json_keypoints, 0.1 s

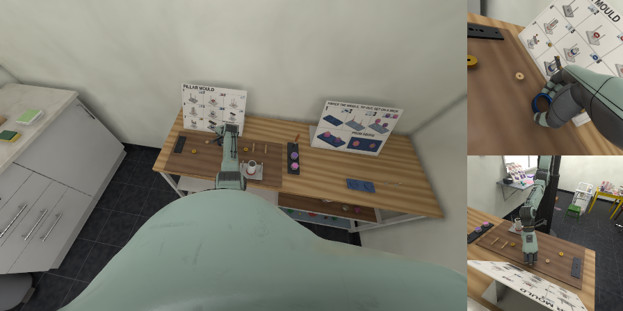R 761 -55 39, 0 0 -100, 98 17 0, 51, tips 20 21 149, 27 91 150, 5 91 150, -16 85 146. Camera 97 -13 943, 51 -10 -86, -19 -98 0
{"arm": {"points": [761.4, -55.8, 158.8, 726.2, -61.6, 38.8, 796.1, -49.3, 38.8], "thumb": [19.7, 21.0, 148.6], "index": [27.5, 90.8, 150.2], "middle": [5.3, 91.1, 149.9], "ring": [-16.3, 85.2, 145.6]}}

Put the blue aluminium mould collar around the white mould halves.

{"arm": {"points": [760.5, -55.7, 163.7, 732.8, -60.1, 43.7, 787.7, -50.5, 43.6], "thumb": [20.7, 32.0, 146.7], "index": [26.5, 83.8, 149.2], "middle": [5.3, 87.1, 148.9], "ring": [-16.4, 85.6, 145.6]}}
